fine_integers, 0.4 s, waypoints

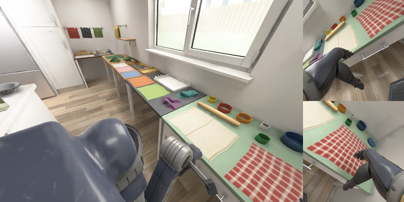R 448 -165 909, 0 0 -100, 100 0 0, 96, tips 15 -12 123, 21 106 124, 4 106 125, -13 107 122, -28 104 102. L 335 137 875, 0 0 -100, -100 0 0, 96, tips 15 12 123, 21 -106 124, 4 -106 125, -13 -107 122, -28 -104 102. Base. Head 54 35. Camera 83 72 1364, 47 66 -58, 81 -58 0
44758,-16512,90889,-22200,-22204,32,9600,1492,-1202,12307,2112,10563,12425,394,10632,12533,-1256,10667,12163,-2816,10434,10224,33548,13703,87540,22197,-22207,-23,9600,1502,1201,12308,2111,-10569,12423,402,-10622,12529,-1256,-10689,12155,-2816,-10438,10222,0,0,0,9479,6183

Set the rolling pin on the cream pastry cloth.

44791,-16472,94090,-22206,-22217,22,9600,1492,-1200,12307,2112,10562,12425,393,10631,12533,-1256,10666,12164,-2816,10434,10224,33504,13641,90693,22207,-22208,-17,9600,1502,1201,12308,2111,-10568,12423,402,-10622,12529,-1256,-10689,12155,-2816,-10438,10222,0,0,0,9477,6184
